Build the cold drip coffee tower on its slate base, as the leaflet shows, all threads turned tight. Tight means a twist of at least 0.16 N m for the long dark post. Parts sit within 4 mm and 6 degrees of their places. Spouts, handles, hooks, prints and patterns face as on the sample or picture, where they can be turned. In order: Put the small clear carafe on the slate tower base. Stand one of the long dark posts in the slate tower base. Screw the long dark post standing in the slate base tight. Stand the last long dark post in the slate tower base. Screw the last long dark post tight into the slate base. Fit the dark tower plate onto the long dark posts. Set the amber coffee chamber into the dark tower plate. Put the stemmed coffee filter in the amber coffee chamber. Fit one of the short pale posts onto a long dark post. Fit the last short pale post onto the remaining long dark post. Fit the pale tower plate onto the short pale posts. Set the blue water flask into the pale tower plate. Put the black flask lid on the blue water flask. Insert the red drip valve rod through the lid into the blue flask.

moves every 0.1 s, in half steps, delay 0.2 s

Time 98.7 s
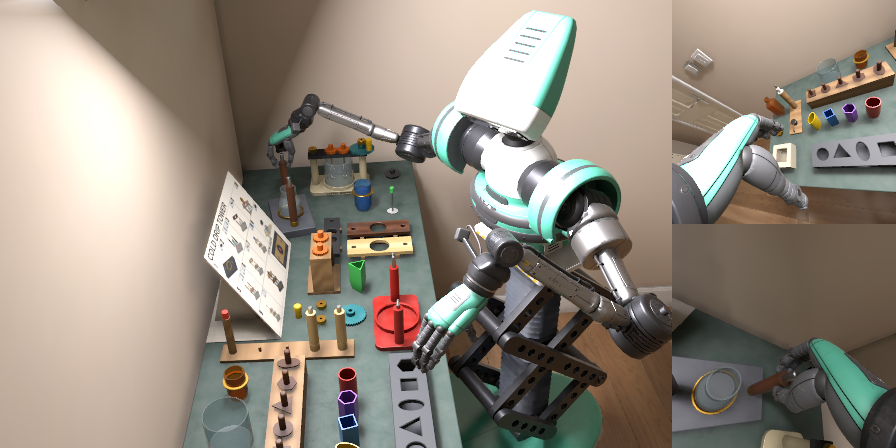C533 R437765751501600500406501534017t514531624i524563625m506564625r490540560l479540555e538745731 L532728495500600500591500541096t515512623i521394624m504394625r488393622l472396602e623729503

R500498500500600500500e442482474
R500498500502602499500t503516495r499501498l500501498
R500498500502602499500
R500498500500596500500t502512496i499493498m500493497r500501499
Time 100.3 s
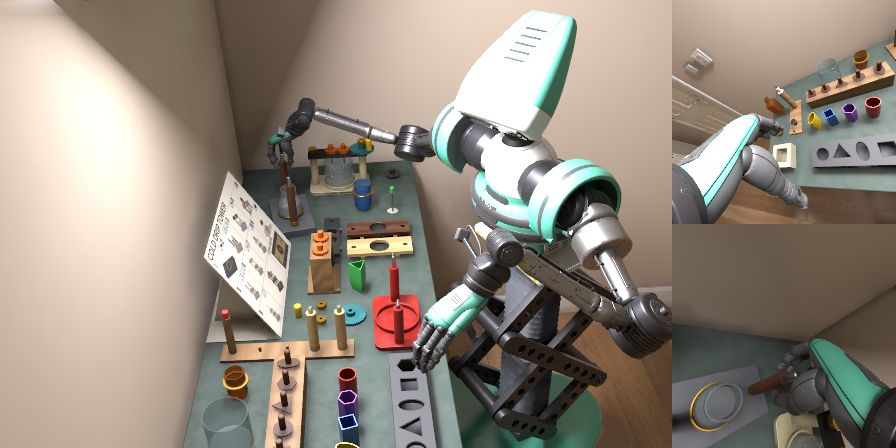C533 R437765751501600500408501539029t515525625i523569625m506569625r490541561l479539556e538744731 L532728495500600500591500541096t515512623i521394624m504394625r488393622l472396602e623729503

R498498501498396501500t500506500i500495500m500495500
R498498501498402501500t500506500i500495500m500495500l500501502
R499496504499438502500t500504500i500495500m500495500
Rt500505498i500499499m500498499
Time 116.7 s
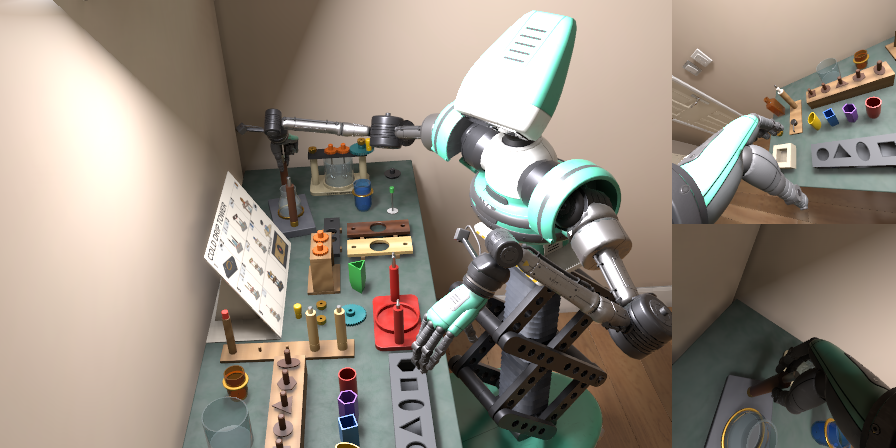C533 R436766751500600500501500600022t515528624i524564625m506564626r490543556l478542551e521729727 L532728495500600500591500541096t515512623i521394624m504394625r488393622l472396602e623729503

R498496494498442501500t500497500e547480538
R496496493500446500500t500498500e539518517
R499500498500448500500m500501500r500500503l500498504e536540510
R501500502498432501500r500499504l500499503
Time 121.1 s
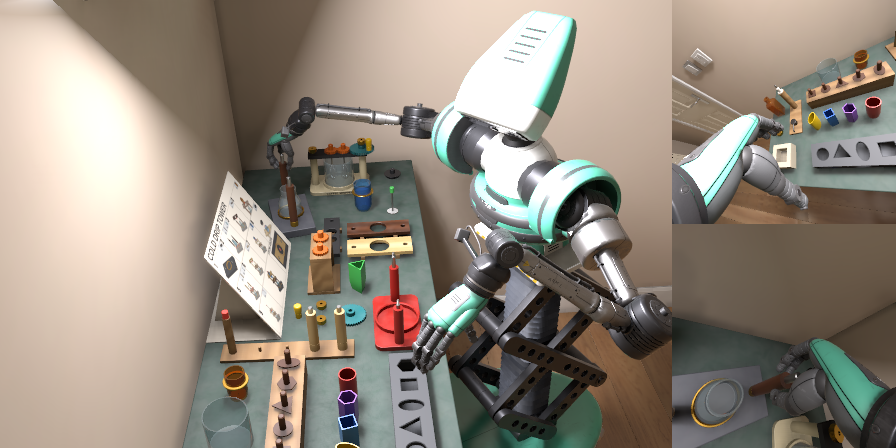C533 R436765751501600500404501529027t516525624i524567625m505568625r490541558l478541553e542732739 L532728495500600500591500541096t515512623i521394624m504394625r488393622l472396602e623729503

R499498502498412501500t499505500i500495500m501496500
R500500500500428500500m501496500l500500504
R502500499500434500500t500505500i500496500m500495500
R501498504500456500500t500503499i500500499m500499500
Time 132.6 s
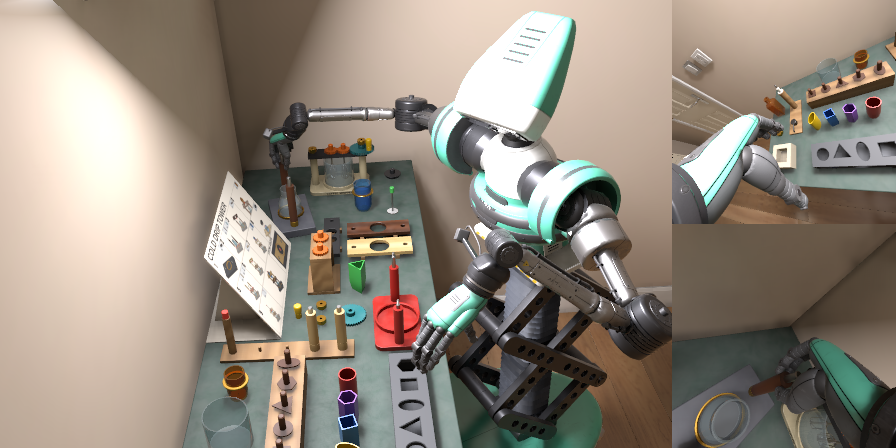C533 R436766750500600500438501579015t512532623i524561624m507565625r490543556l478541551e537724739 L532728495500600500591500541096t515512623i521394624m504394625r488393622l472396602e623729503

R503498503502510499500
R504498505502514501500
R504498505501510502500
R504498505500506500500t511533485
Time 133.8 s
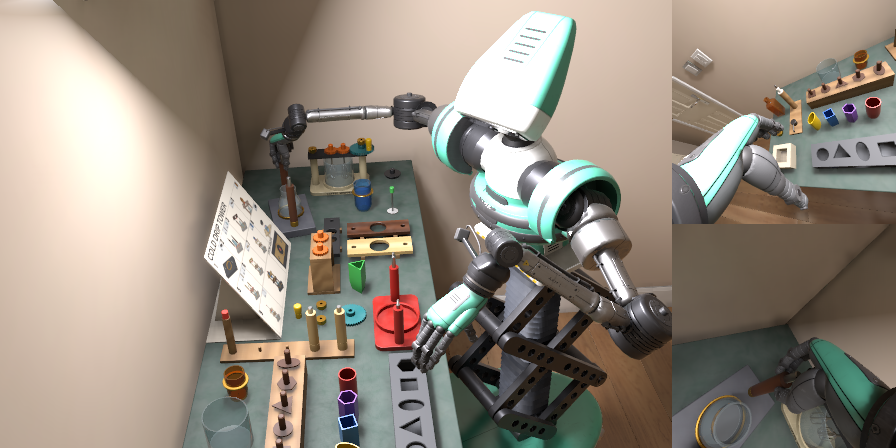C533 R436765751500600500444500583018t512531624i524561625m507566625r490543556l478541551e536722739 L532728495500600500591500541096t515512623i521394624m504394625r488393622l472396602e623729503

Rt501499500i500502500m500502500
Rt501494500i500506500m500505500r500499501l500499501
Rt502490500i500510500m500507500r500500503l500499504
Rt502492500i499508501m500504500r500498505l500499503
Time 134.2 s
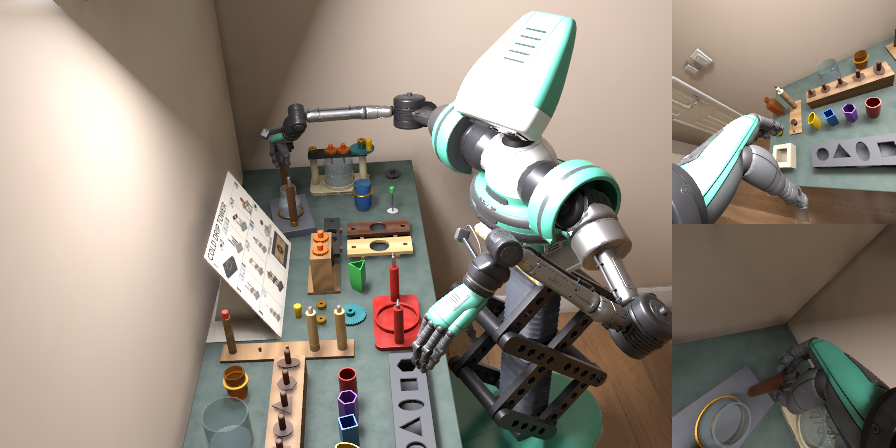C533 R436765751500600500444500583024t512528624i525565625m507568626r490543556l478541552e536722739 L532728495500600500591500541096t515512623i521394624m504394625r488393622l472396602e623729503

Rt502497501i499504501r500499503l501498503
R500498500t501500500r501497504l501498503
R500482500r500498504l501499503
R502464499r500499503
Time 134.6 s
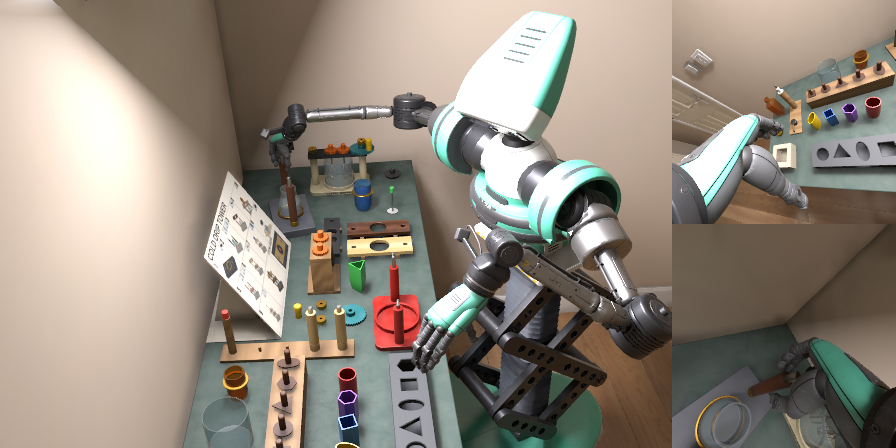C533 R436765751500600500444500583037t514520624i524573626m507573626r490541561l478539556e536722739 L532728495500600500591500541096t515512623i521394624m504394625r488393622l472396602e623729503

R502446499r500500502l501500502
R504436499
R513436496500504500500r500501502
R533446490500510500500t500497501i500503500m500503500l500501501
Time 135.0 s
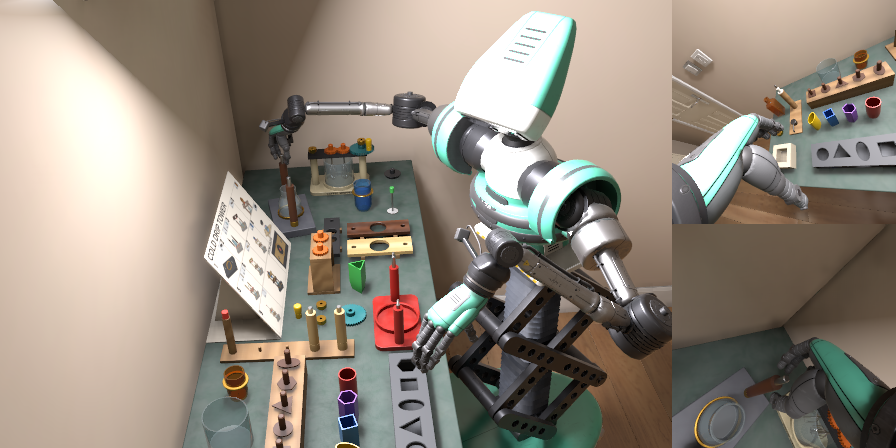C533 R436757751500600500444500583037t515521624i524573626m507573626r490539565l479539558e535721739 L532728495500600500591500541096t515512623i521394624m504394625r488393622l472396602e623729503

R557462481500514500500t500492501i500508500m500509500e522532504
R578476474500516500500t501487500i500513500m500514500e535548504
R587504469499514498500t501484500i500516500m500516500e544560501
R584532466499510498500t500487500i500513500m500512500e549564497
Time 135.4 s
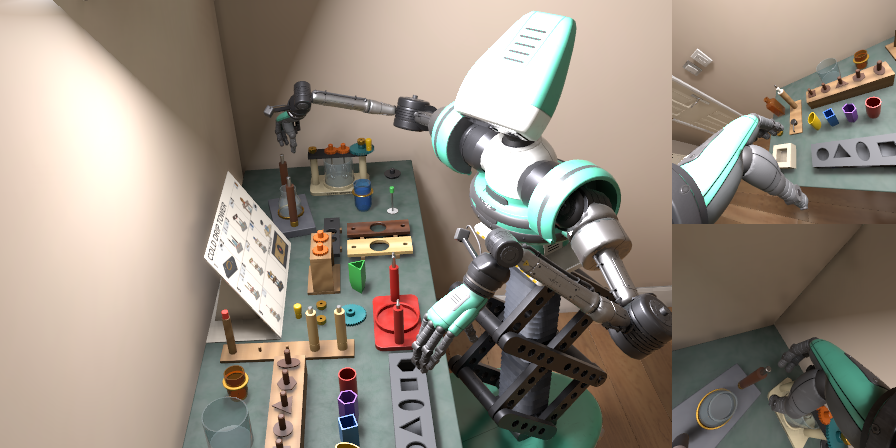C533 R447746747499600501452499588053t515513625i524581626m507581626r490540566l479539560e539727739 L532728495500600500591500541096t515512623i521394624m504394625r488393622l472396602e623729503

R577554466499508498500e555562494
R572564468e558558491
R565566467e562550490
R560564471
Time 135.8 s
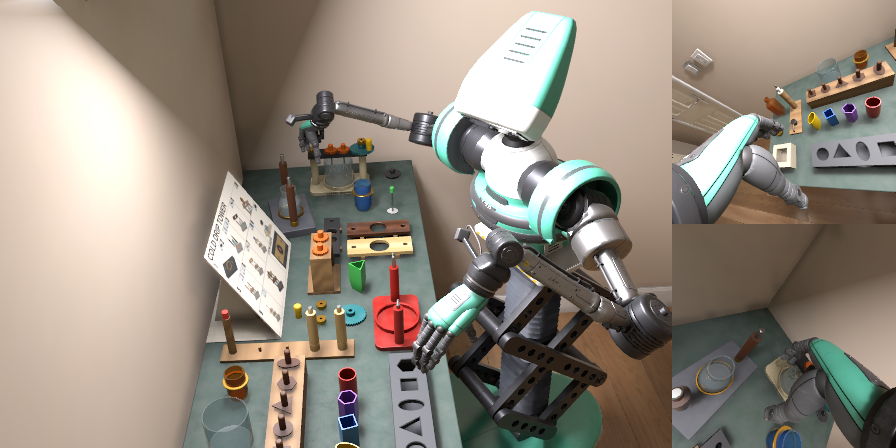C533 R462754741499600501457499590077t515501625i524593626m507593626r490540566l479539560e548738739 L532728495500600500591500541096t515512623i521394624m504394625r488393622l472396602e623730503

R548548479
R535532485
R519516492
hold
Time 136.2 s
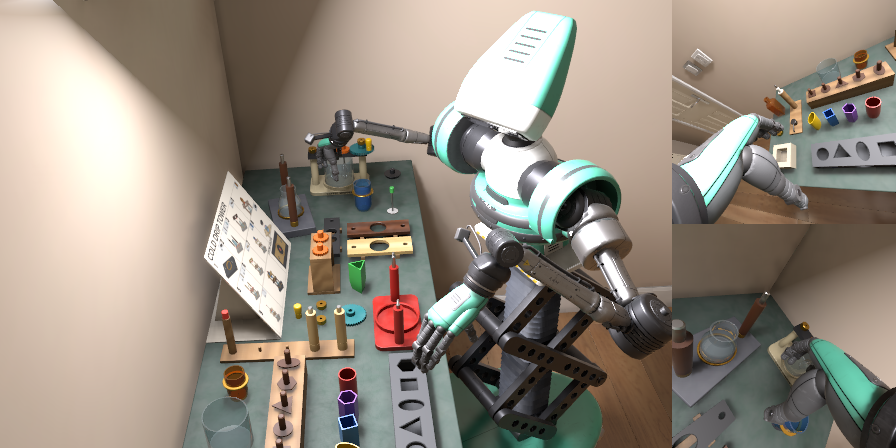C533 R475766735499600501457499590078t515500625i524594626m507593626r490540566l479539560e562748736 L532728495500600500591500541096t515512623i521394624m504394625r488393622l472396602e623729503

hold
hold
B502504500
B507514501
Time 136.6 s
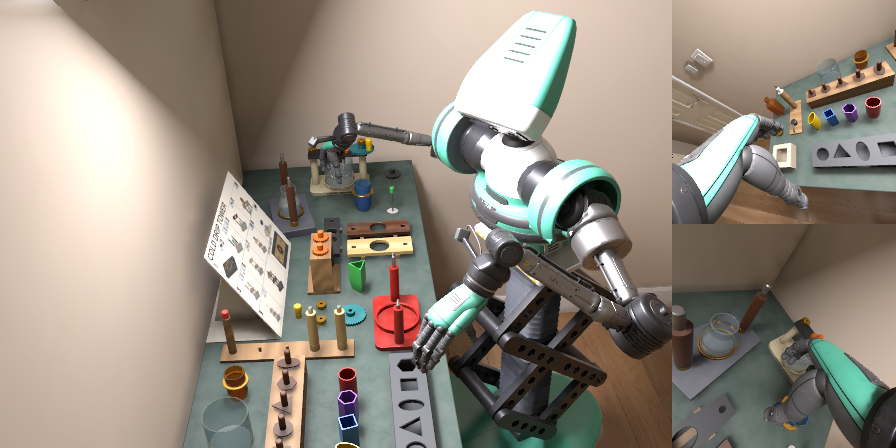C533 R475767735500600500457500590078t515500625i524594626m507593626r490540566l479539560e563748735 L532728495500600500591500541096t515512623i521394624m504394625r488393622l472396602e623729503

B513527502
B519540502
B523548502
B525550503
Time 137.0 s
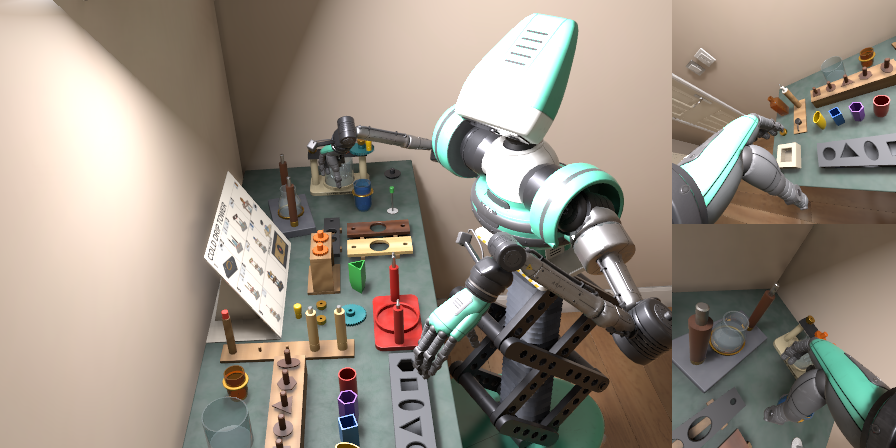C533 R475767724500600500457500590078t515500625i524594626m507593626r490540566l479539560e562748724 L532727484500600499591500542096t515512623i521394624m504394625r488393622l472396602e623729491

B523546503
R499502504 B518538502
B512526501
B505511500
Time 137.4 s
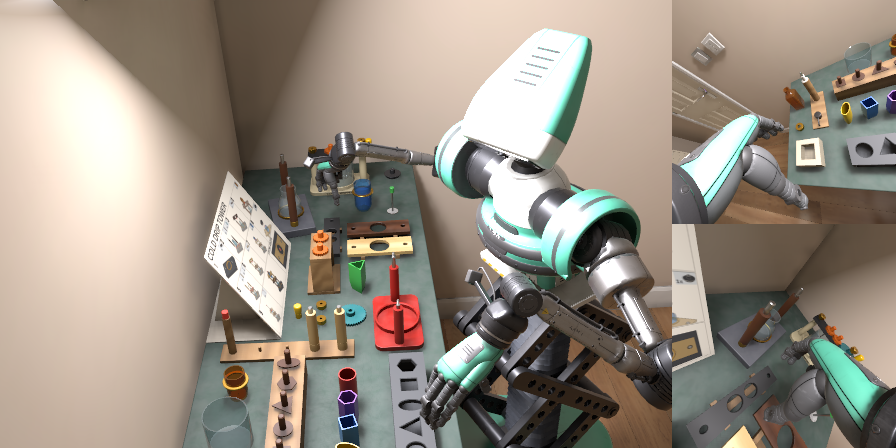C533 R473766699500600501456499590078t515500625i524594626m507593626r490540566l479539560e561748701 L532728459500600500591500542096t515512623i521394624m504394625r488393622l472396602e623729469

hold
hold
hold
hold
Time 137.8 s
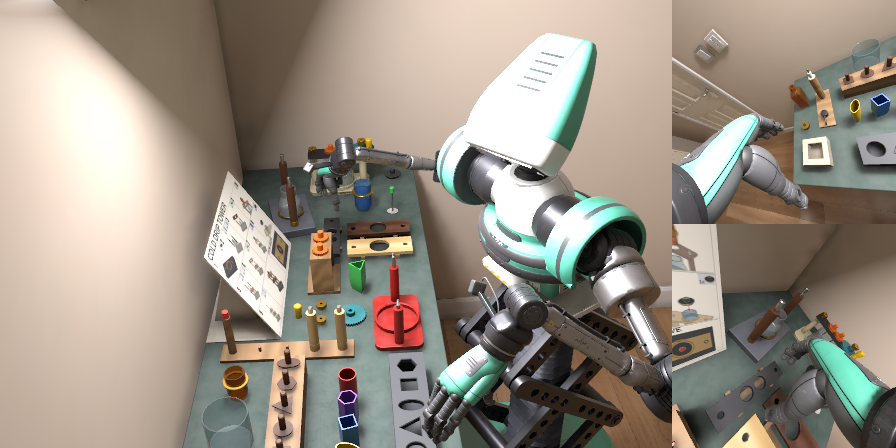C533 R473767696500600501456500590078t515500625i524594626m507593626r490540566l479539560e561748698 L533728457500600500591500542096t515512623i521394624m504394625r488393622l472396602e623729466

R500496494500500500500
hold
hold
hold
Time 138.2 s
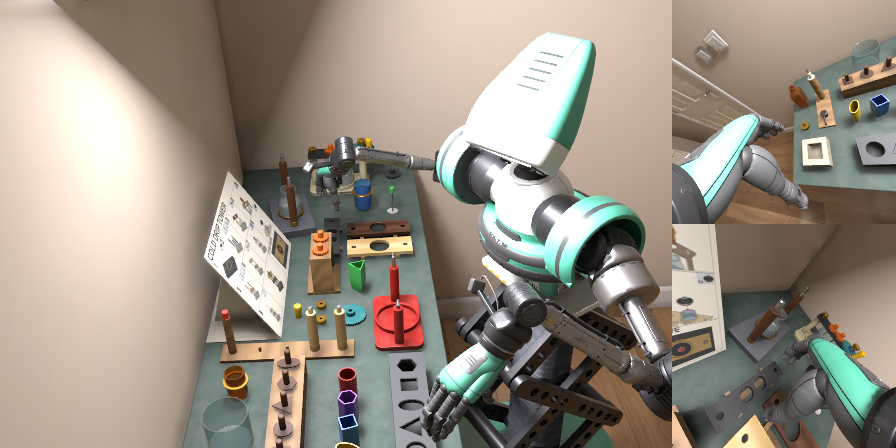C533 R473767696500600500456500590078t515500625i524594626m507593626r490540566l479539560e561748698 L533728457500600500591500542096t515512623i521394624m504394625r488393622l472396602e623729467

hold
R518506503500506500500
R540514509500514500500
R563530516500522500500
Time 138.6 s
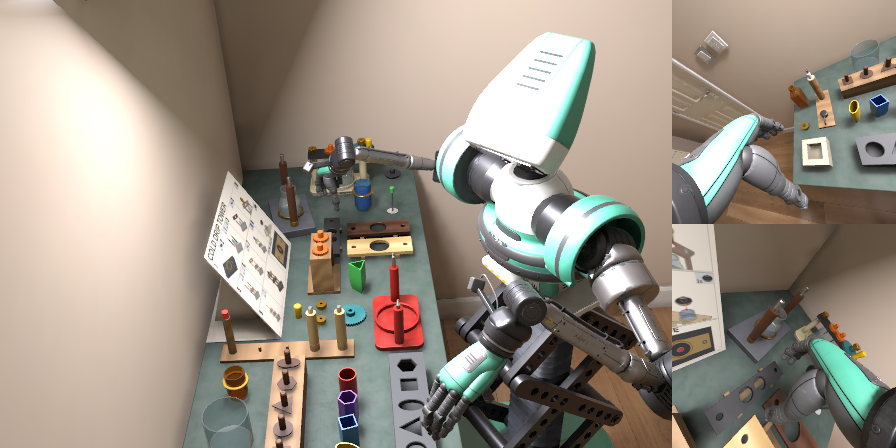C533 R475767697500600500458500591078t515500625i524594626m507593626r490540566l479539560e562749698 L532728457500600500591500542096t515512623i521394624m504394625r488393622l472396602e623729466

R582544521500528500500
R591554523500530500500e586520474
R591556523500528500500e587512471
R584556520500528500500e580510467
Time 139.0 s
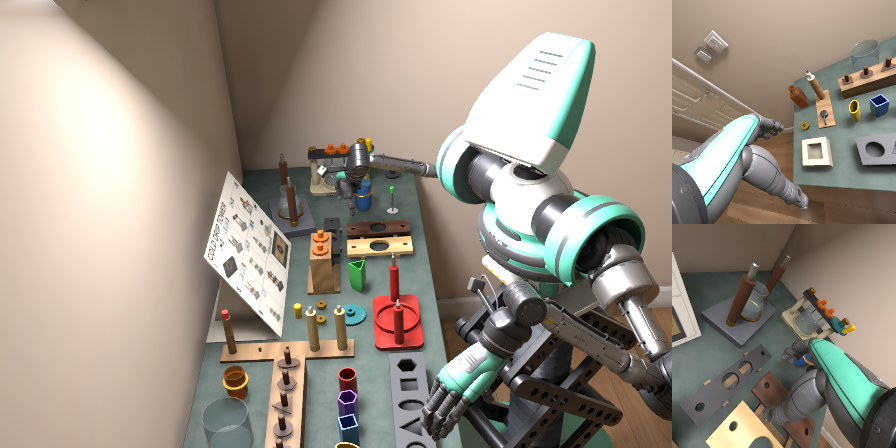C533 R491776701500600500476500597078t515500625i524594626m507593626r490540566l479539560e577754693 L533728457500600500591500542096t515512623i521394624m504394625r488393622l472396602e623729466

R575552519500528500500
R554538513501524498500
R531524505501518498500
R513512502499510498500
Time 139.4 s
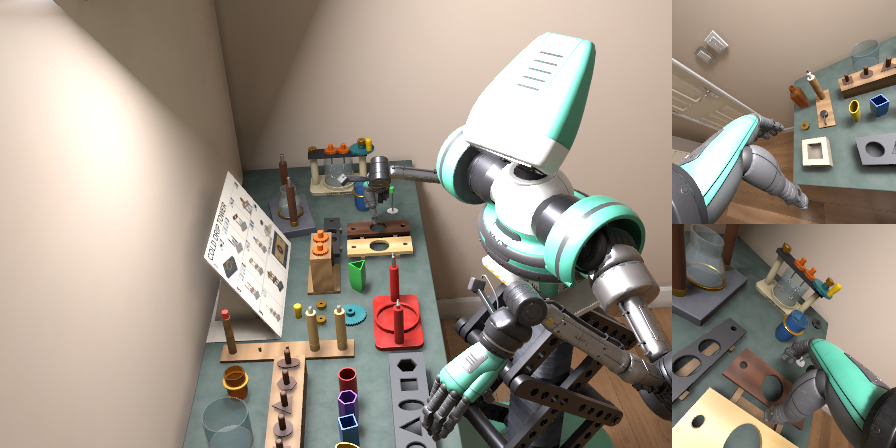C533 R505786704499600500493500600078t515500625i524594626m507593626r490540566l479539560e590756688 L533728457500600500591500542096t515512623i521394624m504394625r488393622l472396602e623729466

R502504501500504500500
hold
hold
hold
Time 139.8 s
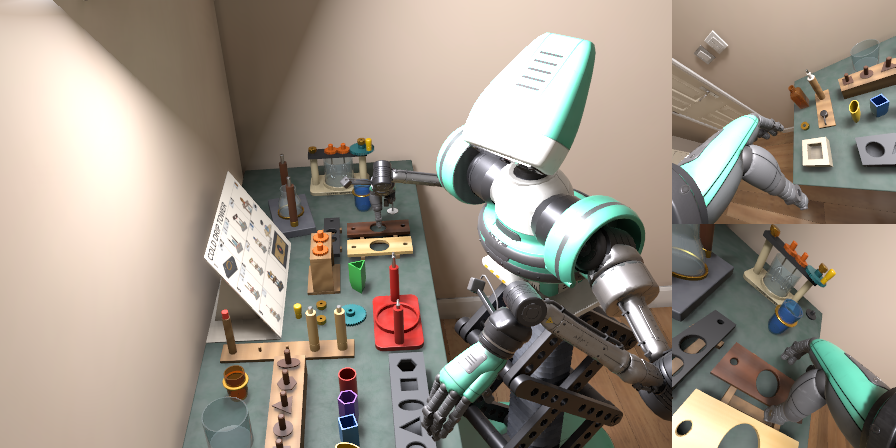C533 R508788705500600500500500600078t515500625i524594626m507593626r490540566l479539560e592757685 L533728457500600500591500542096t515512623i521394624m504394625r488393622l472396602e623729466

R499510502
R497524505500502500500
R495536506
R495542506498502501500e499502498
R499538504
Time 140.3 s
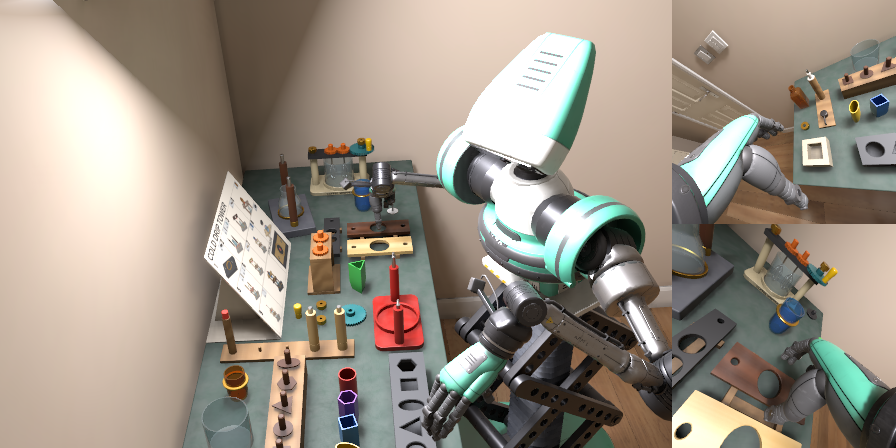C533 R508792706500600500501500600078t515500625i524594626m507593626r490540566l479539560e592758685 L533728457500600500591500542096t515512623i521394624m504394625r488393622l472396602e623729466

R501528502i500499500m500498500
R501514498500500500500t500503500i500497500m500497500
R503504495
Rt500498500i500502500m499500500
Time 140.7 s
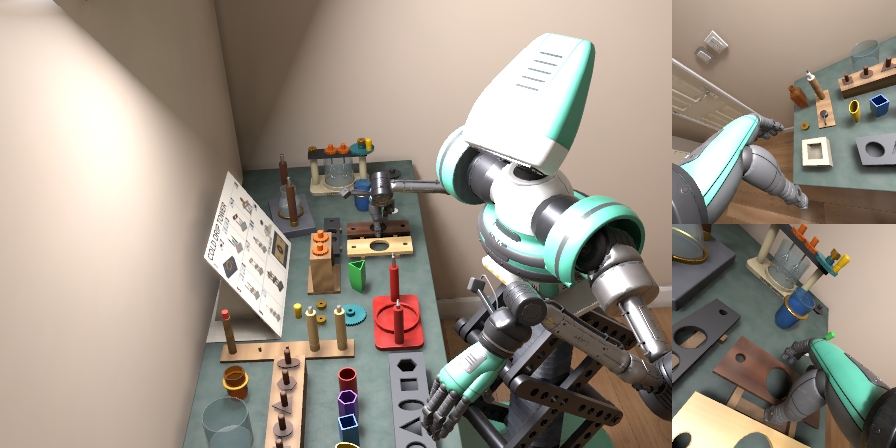C533 R507798706500600500501500600078t515500625i524593626m507593626r490540566l479539560e592758684 L533728457500600500591500542096t515512623i521394624m504394625r488393622l472396602e623730466

Rt500504500i500499500m500497499r500500499l500500499
Rt500500499i500499500m500498500r500499500l500499500
Rt500506500i500493500m500495500r500499500
Ri500497499m500495500
Rt500504500i500497500r500501500
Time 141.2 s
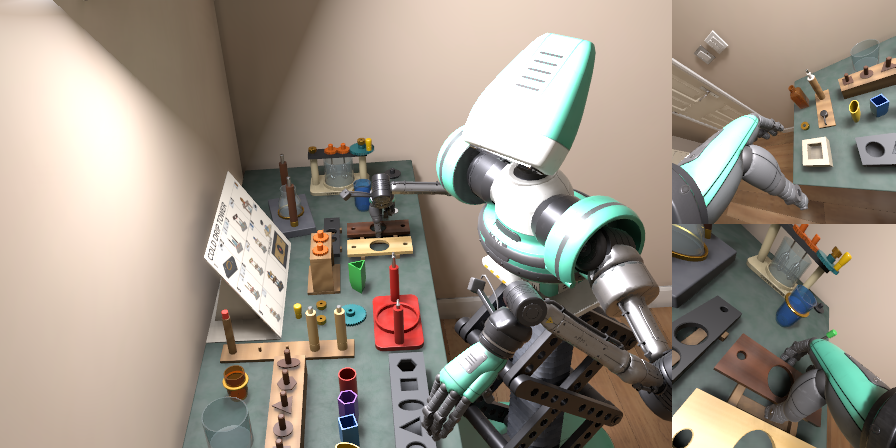C533 R507799706500600500502500600071t515504625i524591626m506589625r490540566l479539559e593758684 L533728457500600500591500542096t515512623i521394624m504394625r488393622l472396602e623730466

Rt500503500i500496500m500499500l500501500
Rt500503500i500498500m500498500
Rt501512500i500494500m500493499r500500497l501501498
Rt501520498i499491499m500489498
Rt501521498r500500497l501500497
